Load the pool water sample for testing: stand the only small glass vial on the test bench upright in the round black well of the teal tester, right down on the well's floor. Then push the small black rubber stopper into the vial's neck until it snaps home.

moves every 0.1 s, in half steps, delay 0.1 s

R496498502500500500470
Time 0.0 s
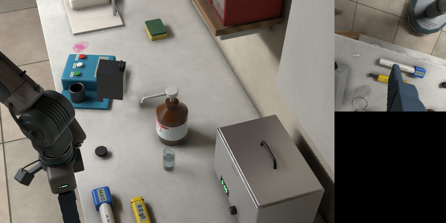C545 R443722403499600501470499596090e372604436

R499500507499500498500
R506506515495502496500
R515516533494502492500
R524526551491500487500
R530538568489500483500
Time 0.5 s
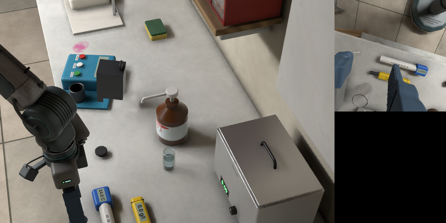C545 R446725407503600497471503596060e372604438

R537544580492500480500
R540548587495498478500
R540548587498496479500
R540548587500496478500
R541548589502496477500
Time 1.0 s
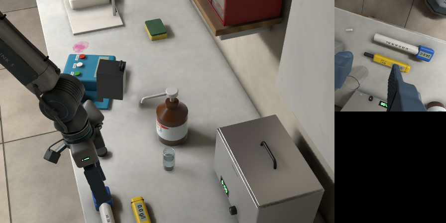C545 R457738428521597491472515595060e378606447

R540548590503494476500
R538546591505494475500
R538546591507494474500
R540546592509492473500
R540548592512492471500
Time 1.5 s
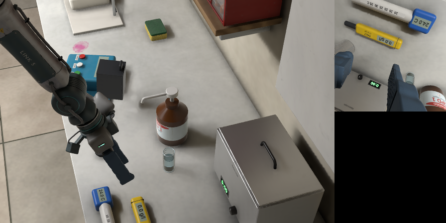C545 R468751451542591496470518594060e387613457

R538548595514492470500
R537546593518490470500
R536540583520490469500
R533534568523490470500
R531526556525492469500
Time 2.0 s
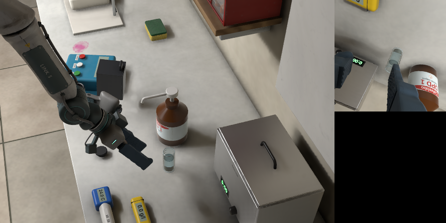C545 R479764474563577512467512594060e398626465

R526520541525492474500
R518512527522492477500
R512506514519494484500
R504502507512496489500
R500500504508498494500
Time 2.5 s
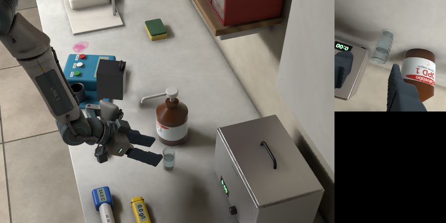C545 R485769483575559529463501593060e405639464

hold
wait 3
R497496499
R496494500
hold
hold
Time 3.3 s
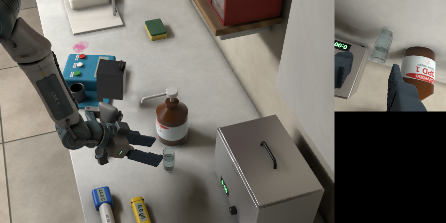C545 R485769483576557531462500593060e406641463

R498498501
R504502503
R511506503
R522514507
R533522508
R538526508
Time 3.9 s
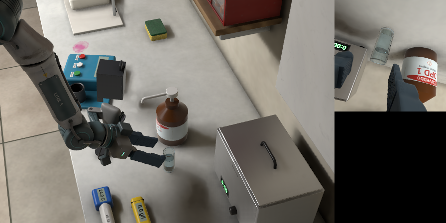C545 R487770483576557531462500593060e407643463

R536524509
R529518508
R520512508
R510506506
R505502504
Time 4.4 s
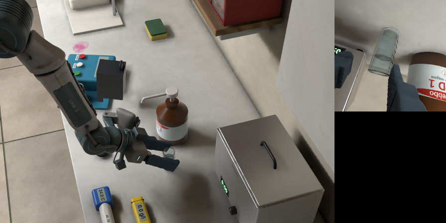C545 R496777485576557531462500593060e410652465

R502500504
hold
hold
hold
R497496499498500501470
hold
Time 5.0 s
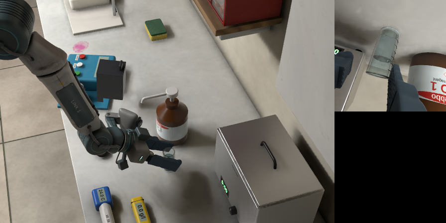C545 R498778486576557531462500593060e411653465

hold
hold
hold
hold
R496498502499500498495
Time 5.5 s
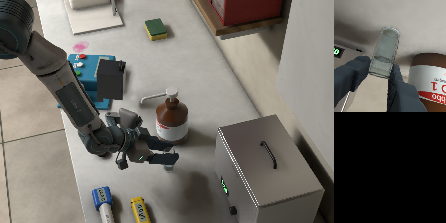C545 R498778486576558531462500593034e411653465

hold
hold
R498498501
hold
hold
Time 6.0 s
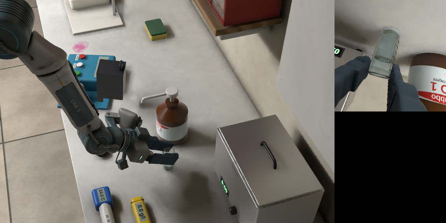C545 R497778486576557530462501593034e411653465

hold
R495488503502498499500
R488478504502494499500
R470466507500488500500
R449458510500486500500
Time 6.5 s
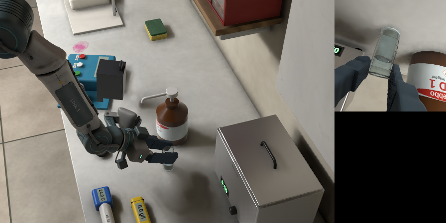C545 R497776486575557532461500592034e410651465

R427460520500484500500
R415468528500484500500
R412476539500486500500
R413480545500488500500
R414482551500488500500
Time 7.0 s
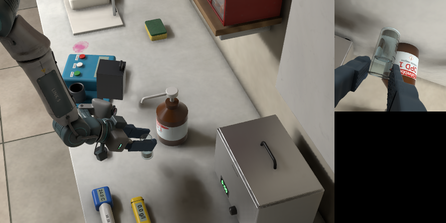C545 R478768491571557541449500586034e405639464

R417484556503488501500
R420484559503490501500
R422484563500490500500
R423486564500490500500
R427486567501492502500
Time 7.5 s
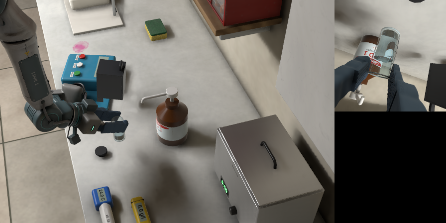C545 R457763506566557548442500581034e401632474

R430486570501492502500
R431486572500492500500
R433486571502492499500
R436486571502492499500
R442486566502494499500
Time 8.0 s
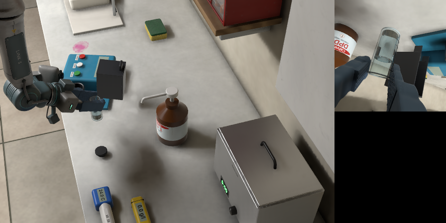C545 R439760524563558552436499577034e395628489

R451488554500496500500
R466490538500496500500
R480494522
R491496509
hold
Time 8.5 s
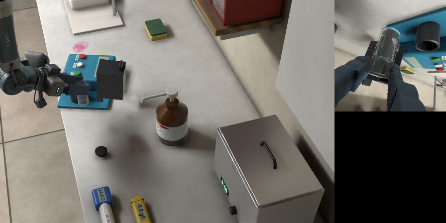C545 R429758537561558555433500575034e389626502

hold
hold
hold
hold
hold
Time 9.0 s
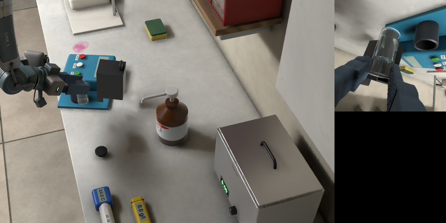C545 R428758538561558555433499574034e388626502

hold
R496498505
R490498516
R483498536
R477498552
R473498561
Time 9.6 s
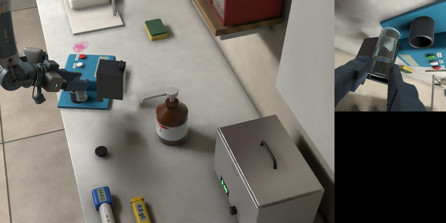C545 R426758543561558555433499574034e386626506

R473498561
R478500554
R482504543
R488512524
R493520508
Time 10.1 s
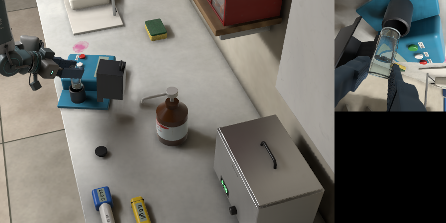C545 R421760558561558555433500575034e378627518

R497528499
R498532496
R497544495
R502554499
R502546504
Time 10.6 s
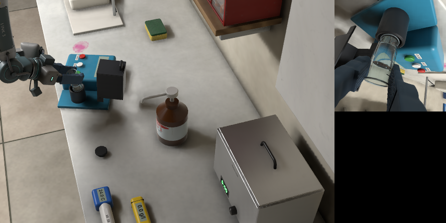C545 R420767557562557554434501575034e380634523

R502532504
R498516501
R493508495
hold
hold
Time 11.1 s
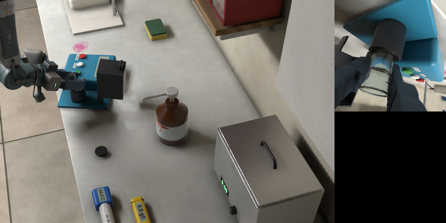C545 R421773559561557555433500574031e383641525

hold
hold
hold
hold
hold
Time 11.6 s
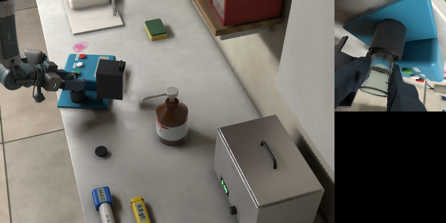C545 R421773558561557555433500574031e383642525

hold
R497496495497500504495
R498492496493500508500
R502484499489500513500
R504476503486500516500
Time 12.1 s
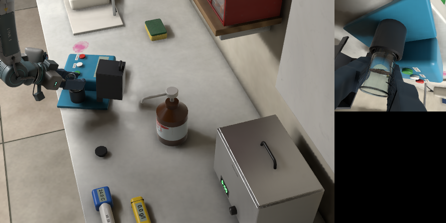C545 R421773558558561553433500574031e382639524

R505466502483500520500
R506460495484500517500
R512468467489500513500
R515484438
R520498425
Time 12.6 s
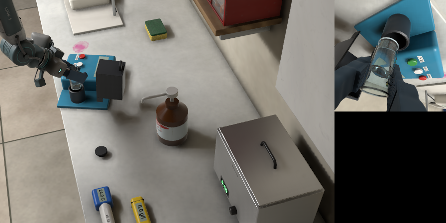C545 R423766555549575545433499574030e377624516

R521506426
R515528443
R509548461
R506560477
R505560484
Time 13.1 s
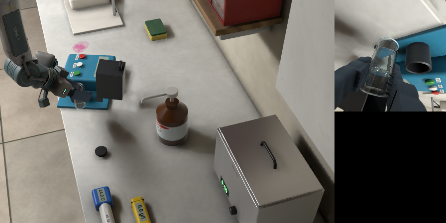C545 R427773540549575545433499574030e387629507

R501546488
R501526493
R497510495
hold
hold
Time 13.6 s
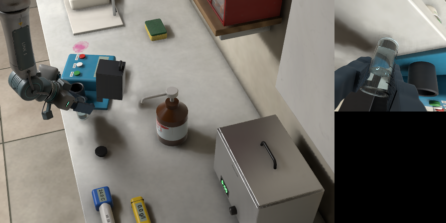C545 R428782538549575545433499574030e394639508

hold
R500502500499500498500
R499506498498500496500
R497508499
R497506499
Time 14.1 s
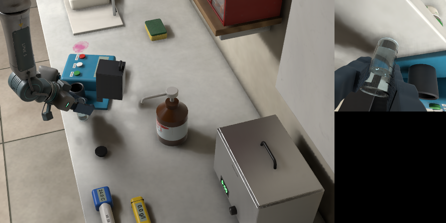C545 R428784538550575544433501574030e394640509

hold
R499500498
R499500498
hold
hold
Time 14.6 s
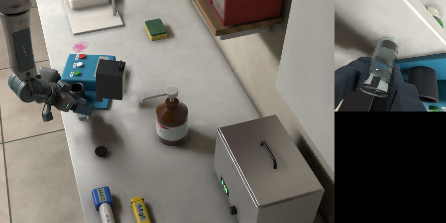C545 R428784538550575544433501574030e394641509

R499498498
hold
hold
hold
R499498498500500500518
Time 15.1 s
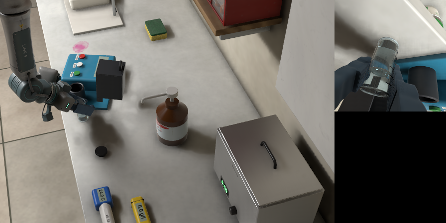C545 R428784538550575544433501574030e394641509

hold
hold
hold
hold
hold
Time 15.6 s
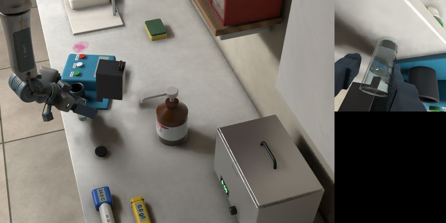C545 R428785538550575544433501574048e394641509

hold
R496498500
R494496501504500498500
R492488497508500494500
R492478493512500489500
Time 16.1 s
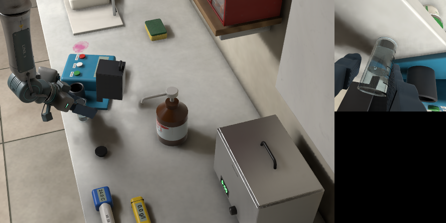C545 R427784539550574545433500574048e394642509

R491472491513500486500
R491472491513500486500
R492478493511500487500
R495484496509500491500
hold
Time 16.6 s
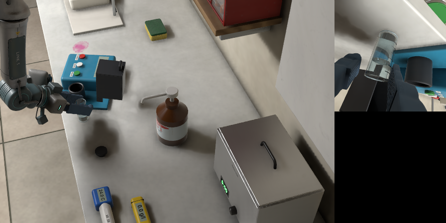C545 R425779537558562552433500575048e396644508

hold
hold
R499498498500500500481
hold
hold
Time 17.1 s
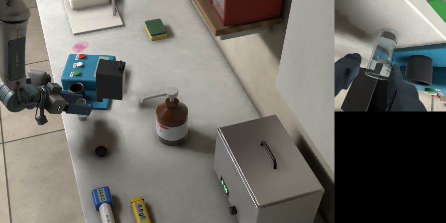C545 R425778537559561553433500574047e396644508

hold
hold
hold
R497488499
R496476502
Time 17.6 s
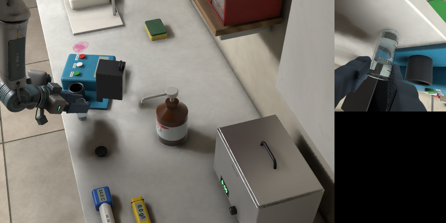C545 R425778537559561553433500574033e396644508

R497458504
R497442504503500501500
R495432507
R495432516
R489448535
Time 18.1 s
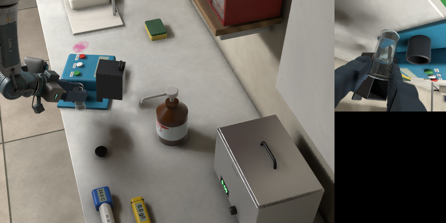C545 R425767538558561553433498575033e391633506

R482468552
R480486562
R480494562
R484500551
R487504536501498502500
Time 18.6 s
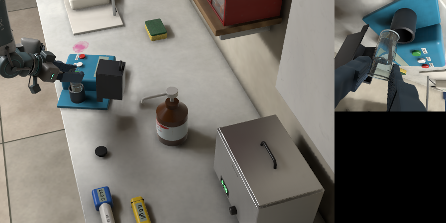C545 R421760553558561553433499575033e380625514

R490504521
R497500511
R497498504
hold
hold
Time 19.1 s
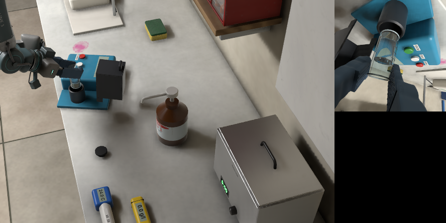C545 R420761558557562554433498574033e377626519

hold
R497500495
R496504493501500497500
R498510492
R498516496
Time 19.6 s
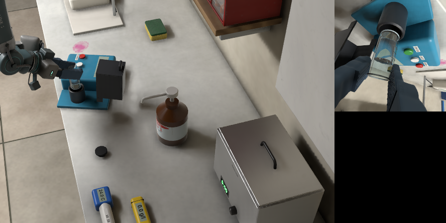C545 R419762557558561554433498574033e378627519

R499522498
R499528498
R498530496
R498528496
R498524496
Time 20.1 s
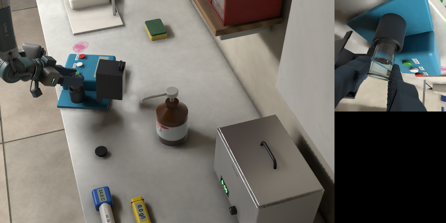C545 R419769557558561554433498574033e381634522

R498518496
R499512498
R499508498
hold
hold
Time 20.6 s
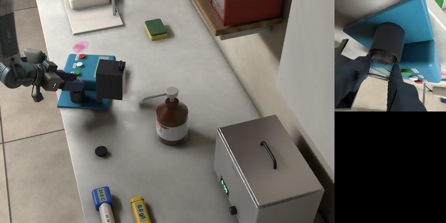C545 R419774557558561554433499574033e383640524

R498500496501500502527
hold
hold
hold
hold
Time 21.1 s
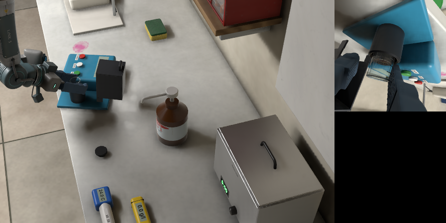C545 R419774557558561554433498574060e383640523

hold
hold
hold
R497496499
R491490500500502500500
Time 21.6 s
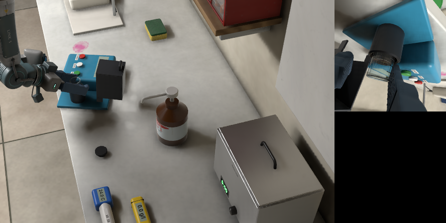C545 R419774557558561554433498574060e383640523

R482484496
R472472481503506501500
R465466462501510502500
R471474434499516503500
R484488412497518504500
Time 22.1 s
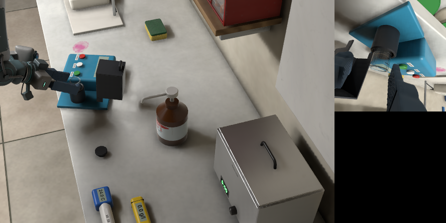C545 R413768552560561551437497578060e379635524

R506502398496520505500
R523512396494522505500
R534520399493522504500
R539522406495522503500
R545524409496522502500
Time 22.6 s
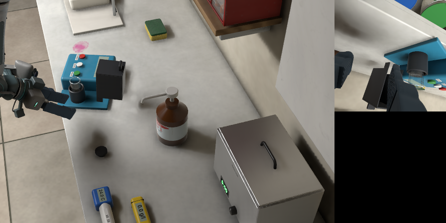C545 R417771527566566536453499588060e387635514

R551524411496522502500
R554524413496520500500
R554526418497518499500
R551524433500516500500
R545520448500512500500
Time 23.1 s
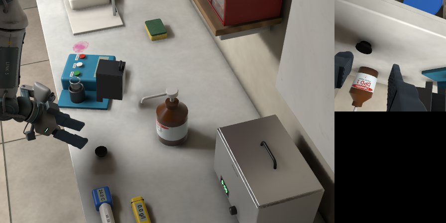C545 R431778504571567523469500595060e400641497

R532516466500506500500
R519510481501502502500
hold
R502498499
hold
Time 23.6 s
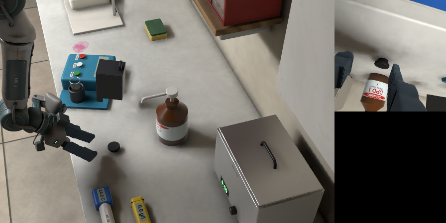C545 R438782498571568520473499596060e404644488

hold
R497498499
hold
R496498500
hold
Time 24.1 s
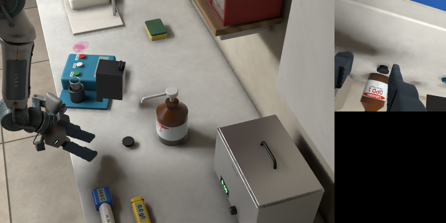C545 R438782498571568520473499596060e404644488

hold
hold
R507498505
R522498511
R545500522499500498500
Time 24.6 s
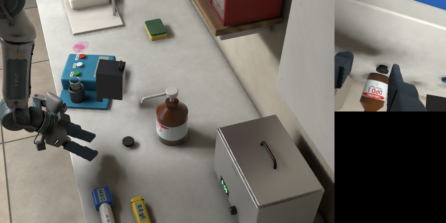C545 R438782498571568520473499596060e404644489

R565500530498498496500
R571502533500498496500
R568500532
R551498525
R531496516
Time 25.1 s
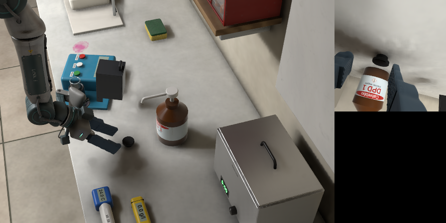C545 R456783507572566521472500596060e404645491

R513496507
hold
hold
hold
R504502498499498498500
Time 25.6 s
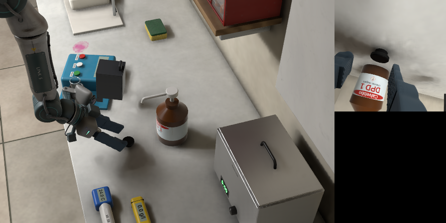C545 R459783508572566521472500596060e404646492

R511508499
R521516501
R527522504
R524522503
R517516502
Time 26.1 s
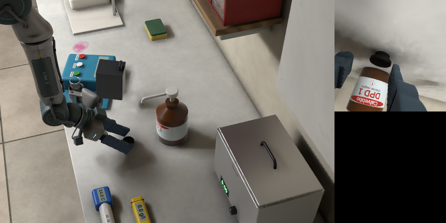C545 R464787509572566521471501596060e405650491

R510510502
R505504502
R503502501
hold
R497498499
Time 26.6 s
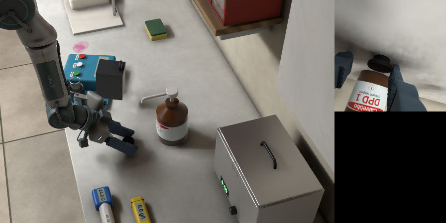C545 R467790509572566521471501596060e407653491

hold
R497496499502500499471
hold
hold
hold
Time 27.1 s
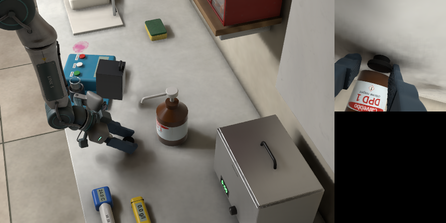C545 R467790509572565522471500596038e407653491

hold
hold
hold
hold
R496492502500498496500
